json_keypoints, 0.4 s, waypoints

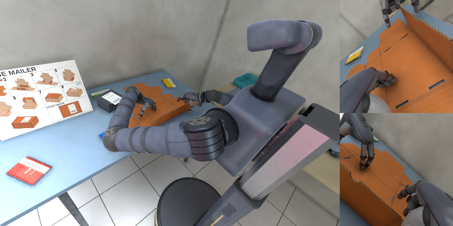R 448 -142 65, 27 5 -96, 94 20 28, 60, tips 15 -4 124, 15 98 125, 6 44 74, -10 40 66, -22 39 59. L 551 68 15, 2 -4 -100, -13 99 -4, 96, tips 15 13 122, 21 -106 124, 4 -105 126, -13 -107 122, -28 -104 102. Base. Camera -71 521 703, 52 -55 -65, -62 -77 15
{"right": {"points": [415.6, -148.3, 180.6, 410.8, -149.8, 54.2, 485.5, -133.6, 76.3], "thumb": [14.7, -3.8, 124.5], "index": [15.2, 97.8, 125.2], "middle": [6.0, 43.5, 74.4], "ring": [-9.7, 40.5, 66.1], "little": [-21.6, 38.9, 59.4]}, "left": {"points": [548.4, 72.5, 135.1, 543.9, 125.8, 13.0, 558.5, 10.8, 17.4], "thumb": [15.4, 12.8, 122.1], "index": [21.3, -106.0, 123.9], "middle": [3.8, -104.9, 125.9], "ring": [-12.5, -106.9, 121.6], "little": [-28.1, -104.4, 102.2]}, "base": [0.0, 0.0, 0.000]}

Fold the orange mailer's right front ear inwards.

{"right": {"points": [419.6, -183.7, 167.6, 418.9, -183.9, 40.2, 496.4, -161.2, 68.5], "thumb": [14.7, -8.8, 124.5], "index": [15.1, 102.6, 125.1], "middle": [6.0, 43.5, 73.9], "ring": [-9.7, 40.5, 66.2], "little": [-20.6, 39.0, 59.7]}, "left": {"points": [549.2, 71.8, 114.6, 542.6, 125.6, -5.3, 555.6, 18.2, -5.4], "thumb": [13.3, 8.0, 123.0], "index": [21.4, -106.3, 124.6], "middle": [4.9, -97.4, 127.7]}, "base": [0.1, 0.0, 0.000]}
